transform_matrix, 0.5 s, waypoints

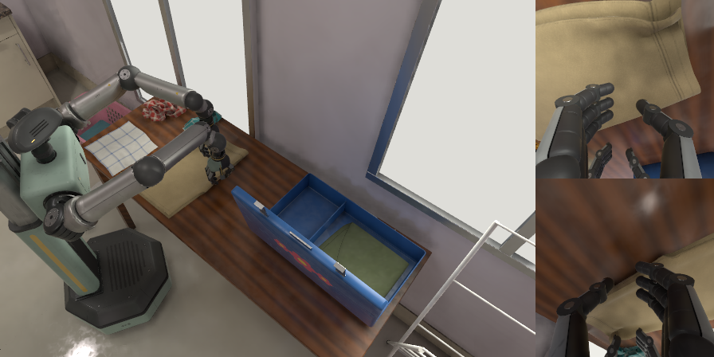R 641 -68 80, -1 7 -100, -100 1 1, 31, tips 0 -25 145, 23 24 146, 0 24 146, -23 24 147. L 646 84 86, 1 -9 -100, 100 -2 1, 32, tips 0 26 145, 23 -24 146, 0 -24 146, -23 -24 147. Base. Camera 487 -1112 1452, 20 56 -80, 94 -34 0
right matrix: -0.012 -1.000 -0.010 0.641 -0.997 0.011 0.071 -0.068 -0.070 0.010 -0.997 0.080; gripper: 0.031; thumb: 0.000 -0.025 0.145; index: 0.023 0.024 0.146; middle: 0.000 0.024 0.146; ring: -0.023 0.024 0.147
left matrix: 0.020 1.000 0.010 0.646 0.996 -0.019 -0.092 0.084 -0.091 0.012 -0.996 0.086; gripper: 0.032; thumb: 0.000 0.026 0.145; index: 0.023 -0.024 0.146; middle: 0.000 -0.024 0.146; ring: -0.023 -0.024 0.147
base: 0.000 0.000 0.000

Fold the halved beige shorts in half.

right matrix: 0.014 -1.000 -0.010 0.647 -0.997 -0.015 0.078 -0.071 -0.078 0.009 -0.997 0.077; gripper: 0.032; middle: 0.000 0.024 0.147
left matrix: -0.015 1.000 0.012 0.648 0.996 0.016 -0.091 0.077 -0.091 0.011 -0.996 0.086
